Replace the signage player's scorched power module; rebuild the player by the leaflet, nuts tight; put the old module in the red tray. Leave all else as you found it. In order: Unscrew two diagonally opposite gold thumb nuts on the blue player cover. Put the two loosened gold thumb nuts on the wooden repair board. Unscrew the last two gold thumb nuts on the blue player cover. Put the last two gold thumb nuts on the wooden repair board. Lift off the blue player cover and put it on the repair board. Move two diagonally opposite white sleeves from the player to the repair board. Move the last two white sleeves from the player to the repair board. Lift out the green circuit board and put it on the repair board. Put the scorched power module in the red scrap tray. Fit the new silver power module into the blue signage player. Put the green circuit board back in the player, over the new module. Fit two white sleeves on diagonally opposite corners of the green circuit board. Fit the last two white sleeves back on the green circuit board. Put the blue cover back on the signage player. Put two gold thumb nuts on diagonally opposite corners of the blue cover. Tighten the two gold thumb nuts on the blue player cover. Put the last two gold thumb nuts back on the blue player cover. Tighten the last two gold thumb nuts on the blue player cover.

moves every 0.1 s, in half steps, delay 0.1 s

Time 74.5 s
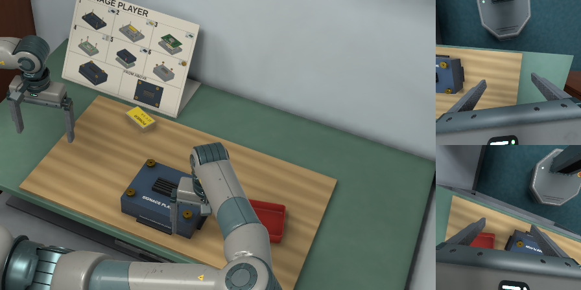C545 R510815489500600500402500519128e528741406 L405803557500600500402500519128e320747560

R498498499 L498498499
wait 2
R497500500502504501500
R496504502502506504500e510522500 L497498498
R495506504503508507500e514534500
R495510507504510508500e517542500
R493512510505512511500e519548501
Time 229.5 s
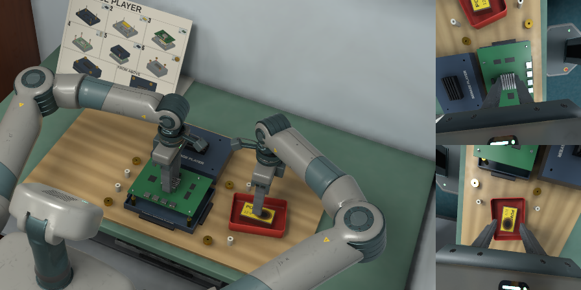C545 R548827525500600500532500595064e586753449 L488827538500600500461500408036e405763554

L497514499
L497512499
L497512499
L497512499
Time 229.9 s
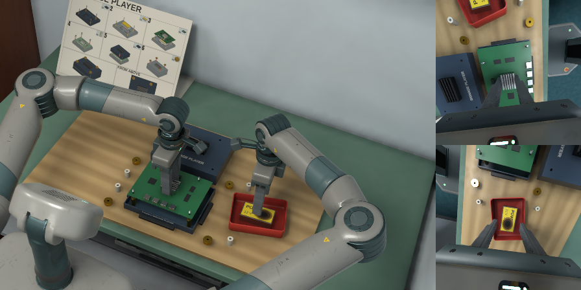C545 R548827525500600500532500595064e586753449 L488830538500600500461500408036e405764554

L497514499e504506500
L497514499e504506500
L497514499e504506500
L497512499
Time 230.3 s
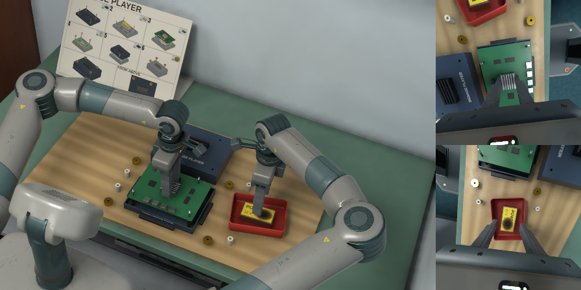C545 R548827525500600500532500595064e586753449 L488832538500600500461500408036e405765554

L497510499
hold
hold
hold
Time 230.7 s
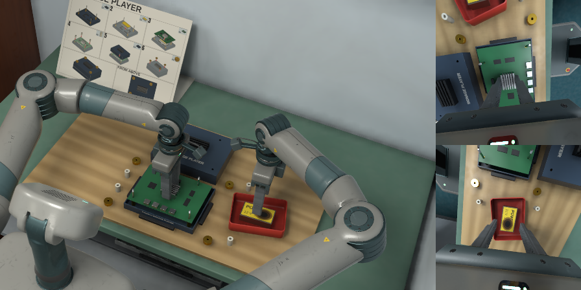C545 R548827525500600500532500595064e586753449 L488834538500600500461500408036e405766554

R497498499502500499465 L497500499500500500514
hold
hold
hold
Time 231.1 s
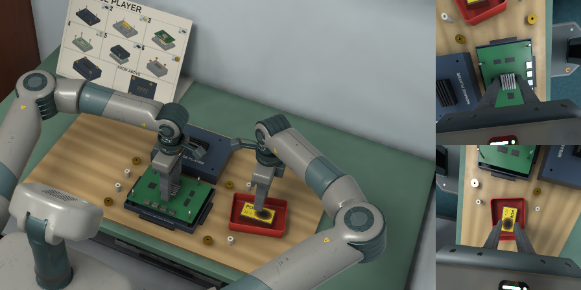C545 R548827525500600500532500595029e586753449 L488834538500600500461500408050e405766554

R497498497 L499496498
R491498489500502500500 L499490498
R482500479 L499480498
R470502467500504500500 L497470499
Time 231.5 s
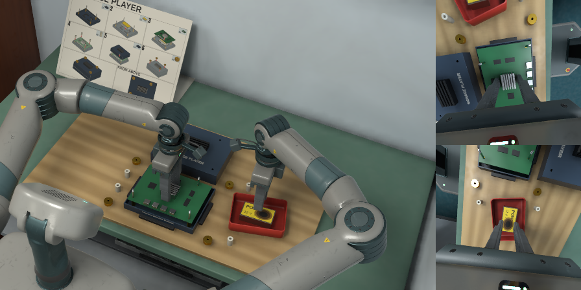C545 R548827525500600500532500595029e586753449 L488834538500600500461500408050e405766554

R460504459500504500500e502492490 L494462501
R452506451500506500500 L477454512
R450506446 L455450526
R447508444498506501500 L428458545
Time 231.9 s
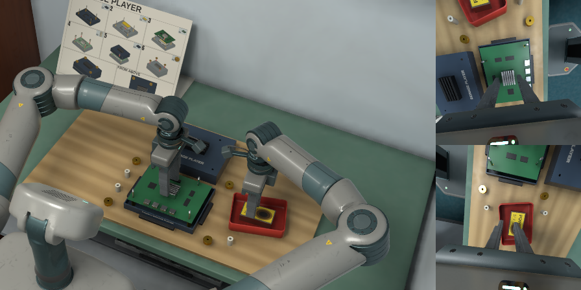C545 R542828518500600501534499594029e587752447 L487828539500600500461500408050e404763554

R447512444498506501500 L406474559
R447514444498506501500 L392492567
R450518446500506500500 L387508571
R458522453 L392528567
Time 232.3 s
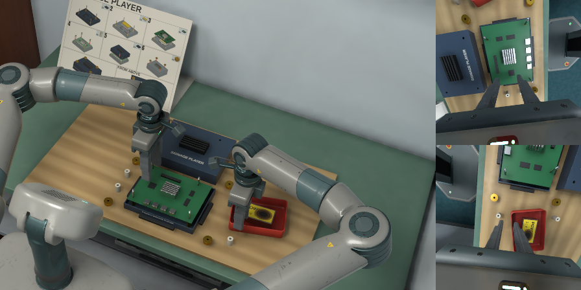C545 R534830510500600500537500593029e588751445 L473824548500600500461500408050e390762555

R467526464 L404544560e409530501
R479526477498502501500 L428556545
R488524488e499506507 L454558529
R495516493 L475542513
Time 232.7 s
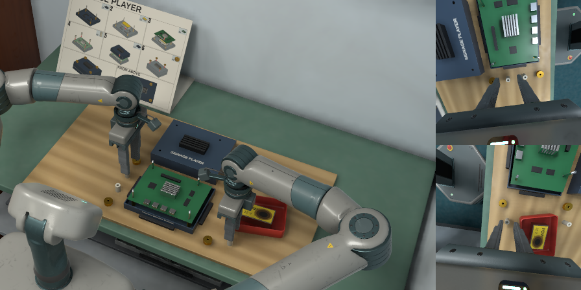C545 R529834505501600500539500592029e588752445 L459831558500600500461500408050e374766556

hold
hold
hold
hold
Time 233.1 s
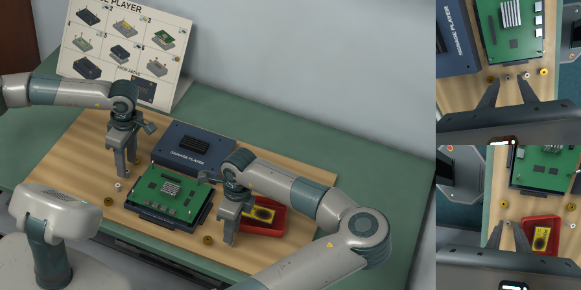C545 R529836504500600500539500592029e588753445 L457835559500600500461500408050e372769556

R499514498 L499516498500500500479
R499530498 L499530498
R499538498 L499538498
R499534498 L500532500
R497522499 L499522498
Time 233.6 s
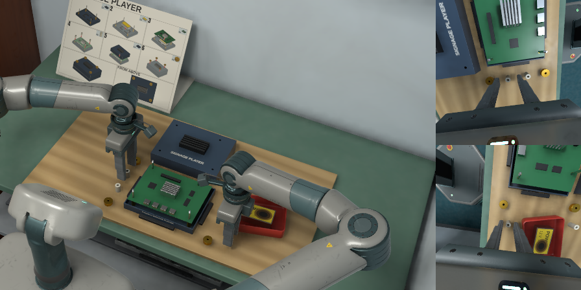C545 R529839504500600500539500592029e588755446 L457839559500600500461500408050e372771556

L499510498
hold
hold
R499498498
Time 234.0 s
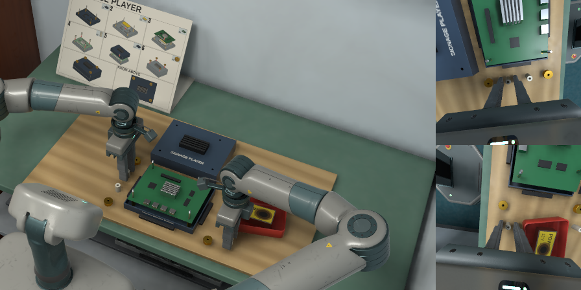C545 R529842504500600500539500592029e588756447 L457842559500600500461500408029e372773556

hold
hold
hold
R499498498500500500478 L499498498500500500478
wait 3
